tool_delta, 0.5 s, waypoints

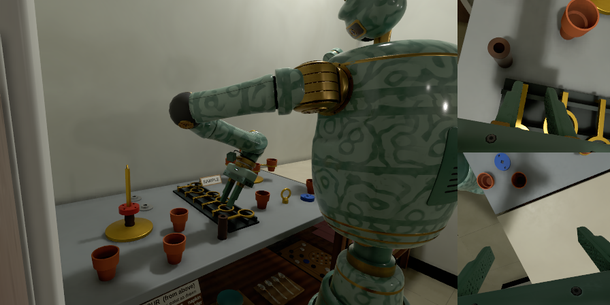R 466 -2 1202, 0 100 1, -50 -1 87, 110. L 7 320 783, -41 87 -28, -58 -1 82, 30. Base. Camera 408, 1 20 98, 100 -4 0

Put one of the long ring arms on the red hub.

R500500500 L469488508501499498500 B500500500
